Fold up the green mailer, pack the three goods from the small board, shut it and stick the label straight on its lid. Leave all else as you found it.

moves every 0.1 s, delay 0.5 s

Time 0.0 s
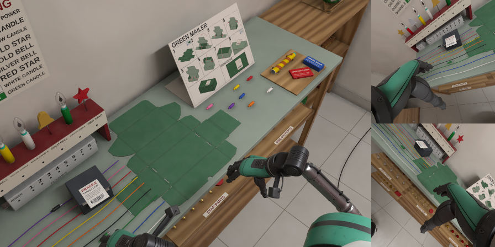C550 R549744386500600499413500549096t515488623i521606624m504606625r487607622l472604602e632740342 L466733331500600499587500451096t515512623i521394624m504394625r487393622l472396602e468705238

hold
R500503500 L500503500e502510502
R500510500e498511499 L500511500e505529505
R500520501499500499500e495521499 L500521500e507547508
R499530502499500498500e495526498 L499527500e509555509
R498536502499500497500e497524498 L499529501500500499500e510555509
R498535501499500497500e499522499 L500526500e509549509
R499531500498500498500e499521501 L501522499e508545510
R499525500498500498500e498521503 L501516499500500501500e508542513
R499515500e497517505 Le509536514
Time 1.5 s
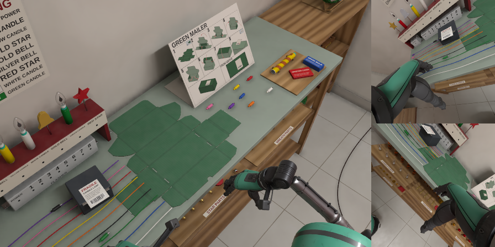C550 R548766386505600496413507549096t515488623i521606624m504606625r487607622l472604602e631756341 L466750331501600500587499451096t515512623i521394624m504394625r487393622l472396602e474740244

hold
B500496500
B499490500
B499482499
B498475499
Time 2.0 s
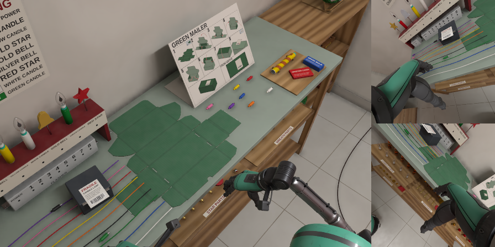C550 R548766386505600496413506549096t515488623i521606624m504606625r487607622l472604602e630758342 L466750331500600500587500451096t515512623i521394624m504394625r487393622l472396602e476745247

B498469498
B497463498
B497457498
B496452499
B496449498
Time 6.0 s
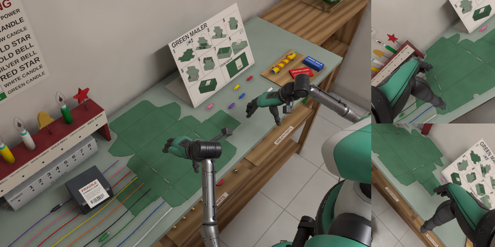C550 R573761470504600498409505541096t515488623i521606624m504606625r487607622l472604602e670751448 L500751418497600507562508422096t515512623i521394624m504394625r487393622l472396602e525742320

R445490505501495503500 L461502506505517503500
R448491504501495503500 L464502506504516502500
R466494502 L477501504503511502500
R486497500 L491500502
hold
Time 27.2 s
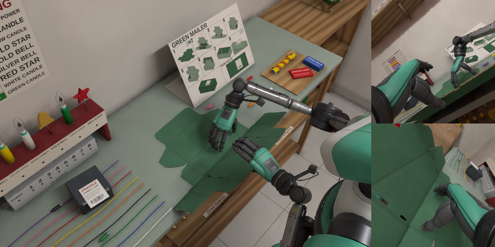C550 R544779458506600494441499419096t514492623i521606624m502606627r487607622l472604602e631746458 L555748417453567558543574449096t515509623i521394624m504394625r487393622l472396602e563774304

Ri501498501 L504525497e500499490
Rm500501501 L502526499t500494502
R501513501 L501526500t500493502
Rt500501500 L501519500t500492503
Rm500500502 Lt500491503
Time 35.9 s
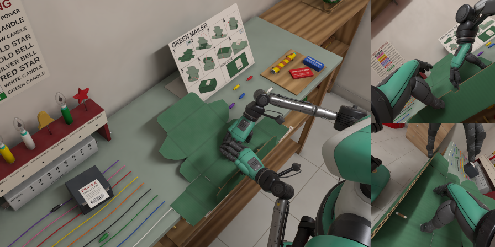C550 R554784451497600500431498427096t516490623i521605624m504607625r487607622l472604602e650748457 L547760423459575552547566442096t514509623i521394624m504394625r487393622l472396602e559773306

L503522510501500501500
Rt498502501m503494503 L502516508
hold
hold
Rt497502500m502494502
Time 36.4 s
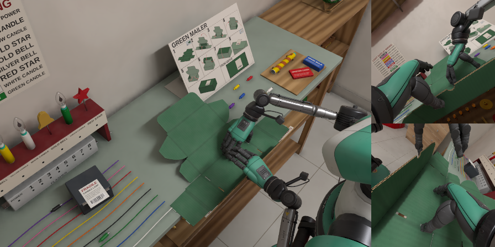C550 R554784451497600500432498427096t516491623i521605624m505607625r487607622l472604602e650748457 L553765420456571556544571445096t514509623i521394624m504394625r487393622l472396602e562773301

hold
Rm502494501 L499500501
hold
Rt498502500 L498500502
hold
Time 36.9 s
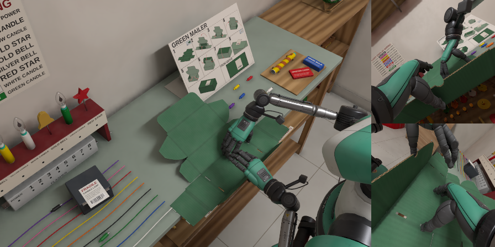C550 R554784451497600499432497427096t516491623i521605624m505607626r487607622l472604602e650748457 L554771423456570556543572445096t515512623i521394624m504394625r487393622l472396602e564774301

hold
Rm502493502
Rt499502501
hold
hold
Rt499502500
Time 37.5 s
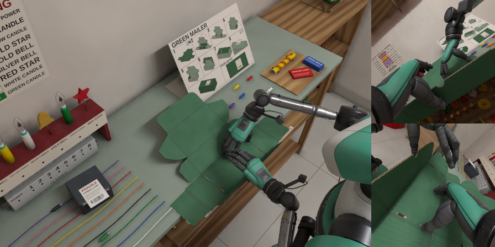C550 R554784451497600499432498427096t515491623i521605624m504607625r487607622l472604602e650748457 L554771423456570556543572445096t515512623i521394624m504394625r487393622l472396602e564774302

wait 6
Rt500502501
hold
hold
Rm501493502
hold
hold
hold
hold
hold
Rm502493503
hold
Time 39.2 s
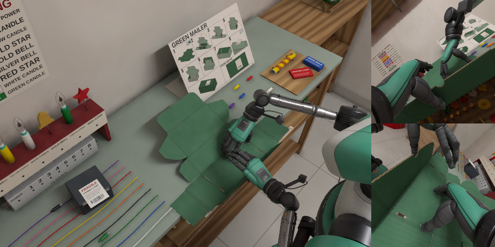C550 R554784451497600499432498427096t515491623i521605624m504607625r487607622l472604602e650748457 L554771423456570556543572445096t515512623i521394624m504394625r487393622l472396602e564774301

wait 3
Rt501501500m502493502
hold
Rm502493501
hold
hold
R502504500 L499501504
R502500501 L499501507
R499499504 L497501510
R495500508t500497500 L494500511
R493501511t499496500 L492499511501500500500
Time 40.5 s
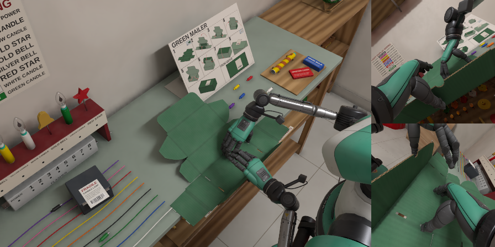C550 R554784451497600499432497427096t515491623i521605624m504606625r487607622l472604602e650748457 L554771423456570556543572445096t515512623i521394624m504394625r487393622l472396602e564774301

R492501511m499499500 L491500512e494498510
R492501511m499501500 L492500512
R492502510m498502500 L492500511t500497501
R495507507m499503500 L495500507
R498511503m499503500
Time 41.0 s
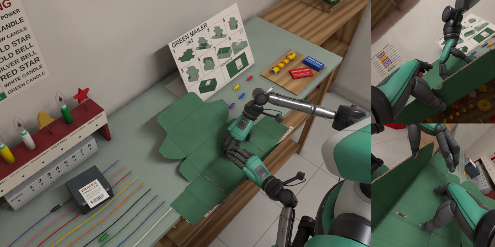C550 R553784453499600500432499426096t516490623i521605624m506601626r487607622l472604602e647748457 L552772427456570556543572445096t515514622i521394624m504394625r487393622l472396602e564774305

R500511501m499503500 Lt501497501
Rm498504500 L499500501t501496501
R500510500
Rm498504501 Lt501497501
Rm497504501 Lt501497501
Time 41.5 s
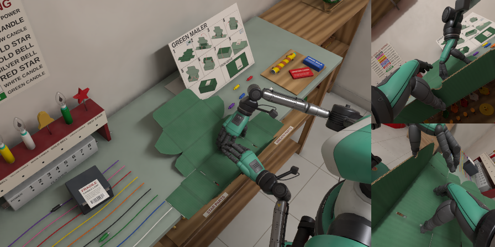C550 R549784457499600500433499426096t515488623i521605624m505603626r487607622l472604602e644748458 L549772432456570557543572445096t515514622i521394624m504394625r487393622l472396602e562773309

Rm497505501 Lt501496501
Rm497506501
Lt502495501
Rm497507501
hold
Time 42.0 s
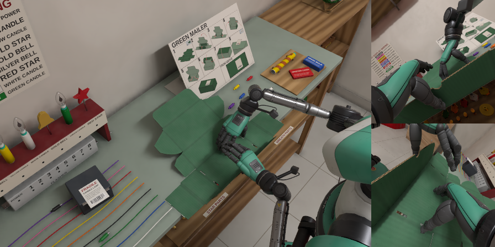C550 R550784457497600499433498426096t515488623i521605624m505604625r487607622l472604602e644748457 L549772432456569557543572446096t515513623i521394624m504394625r487393622l472396602e562773309

Rm497508501 Lt501497500
Rt501500500
Rm496508500
Rm497507500 Lt500498501
hold
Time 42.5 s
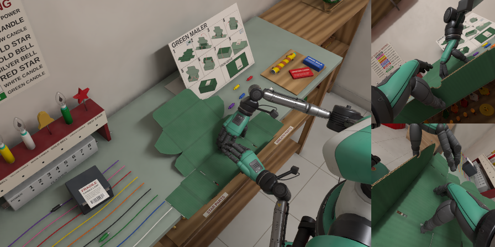C550 R550784457497600499433497426096t515488623i521605624m505604625r487607622l472604602e644748457 L549771432456569557543572446096t515511623i521394624m504394625r487393622l472396602e562773309

hold
Rm497507499
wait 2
Lt500498500
Rm498503500
hold
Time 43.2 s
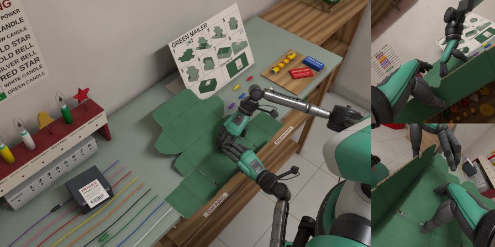C550 R550784457497600499433497426096t515488623i521605624m503608625r487607622l472604602e644748457 L549771432456569557543572446096t516510623i521394624m504394625r487393622l472396602e562773309

Rm499501501
Rt500501500 Lt500498501
Rm500500501
Rm500499501
Rm500498501 Lt499497500
Rt501502501 Lt499498500
Rt501503501m500497502
Rt501504501m501497502
Rt500504501m501496502
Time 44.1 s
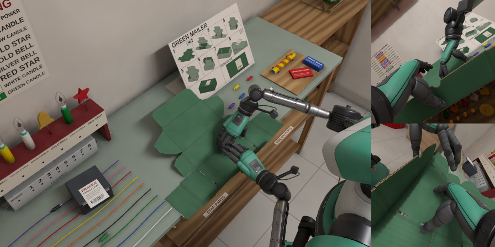C550 R550785457497600499433498426096t515487622i521605624m503610625r487607622l472604602e644748457 L549771432456569557543572446096t516510623i521394624m504394625r487393622l472396602e562773309

Rt500505501m501495502
hold
Rt500506501m500494502
Rt500504501
Rm501493503
Rm501492503
hold
Rt500503500m501492502
Rm501492502 Lt499498500
Rm501491502
hold
Rm501490502
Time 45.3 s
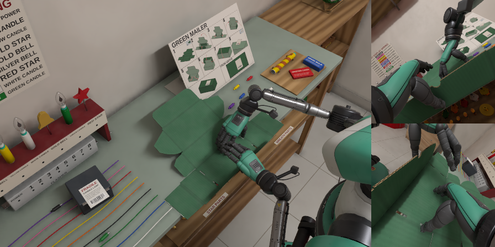C550 R549784457497600499432497426096t515489623i521605624m504609625r487607622l472604602e644748457 L549771432456569557543572446096t516510623i521394624m504394625r487393622l472396602e562773309

hold
hold
Rm501490502
hold
Rm501489502
Lt498498501
hold
Rm501488502
hold
hold
Lt499498500
Rm501488502
hold
Rm501487502
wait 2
L498488487497503498500t499492503i500503501m500504500r500504500l500503502
L496475474493506496500t499493502i500509501m500509500r500510500l500507504
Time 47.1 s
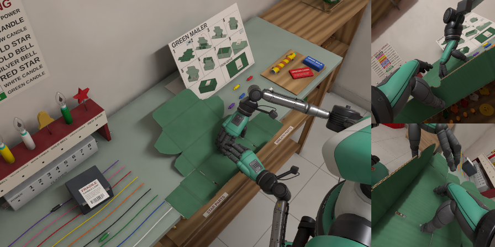C550 R549784457497600499432498426096t515490622i521605624m504607625r487607622l472604602e644748457 L549771431456569557543572446096t515510623i521394624m504394625r487393622l472396602e562773309

L492467468490509494500t500495501i500511501m500512500r500512500l500509505e469488479
Rm501487503 L487468471489511494500t500497500i500505501m500500501r500505500l500504502e462482483
L482477476487513494500t501484501i500505501m500501500r500503500l500502501e459477483
Rm501487503 L477487480486514495500t501469499i500513501m500505500r500502500l500501501e459473482
L474496483486514496500t502460496i499519501m500512500
Rm501486502 L472500484486514497500t500509499i500495499m500501500l501501500
L471503486486514497500t499521500i500492499m500500499r500501500l500501500
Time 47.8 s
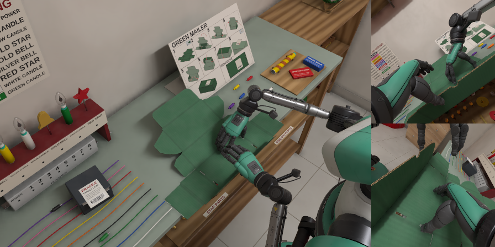C550 R549784457497600499432498426096t515490622i521605624m504607625r487607622l472604602e644748457 L547762421465577553542564436084t515503625i521404626m504404625r488404622l472403606e556771303

L470503487486515497500t499523500i501495498m500503499r500506500l500505502
L470503487486514497500t500511499i500499499m500501500r500501500l500501501
L471502486486514497500
L471503486486514496500t500504500i500497500
Rm501486502 L471504487487514496500
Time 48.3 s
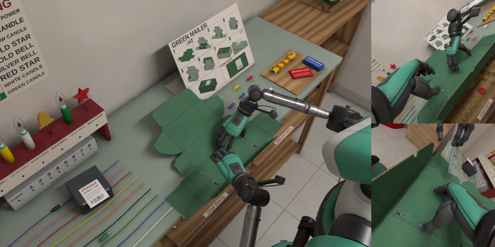C550 R549784457497600499432497426096t515490622i521605624m504607625r487607622l472604602e644748457 L535758411481590540528544414054t516479625i521413627m504408626r488406622l472405607e537758294

L472506489487515497500
L474508490488516498500
L476512492489517498500
L478516494491517499500
L481520498494518499500
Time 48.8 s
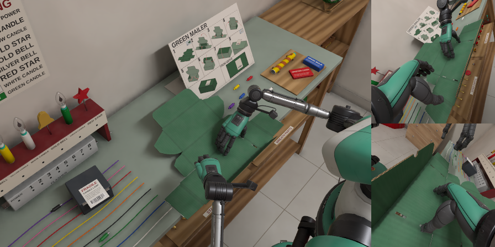C550 R549784457497600499432497426096t515490622i521605624m504607625r487607622l472604602e644748457 L519760402495598518504519402075t515498624i521408626m504408626r488407622l472406608e524741290

L483524501496519500500
L485528504498520500500
L487530505499519500500
L490531506500517500500
R503506502 L492532505500514501500
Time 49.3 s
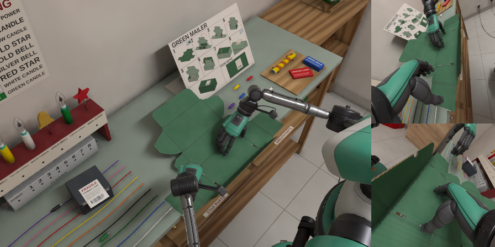C550 R549784457497600499432497426096t515490622i521605624m504606625r487607622l472604602e644748457 L509765397500600503478503402076t515499624i521408626m504408626r488407622l472406608e521737294

R502486502501500497500 L495528504500508501500
R499465502501502498500 L498523502
R490455503501508501500t500498501m500499500 L500513500
R482463505500515503500t500496501m499510499
R475478507499519505500m499512498 Lm499497501
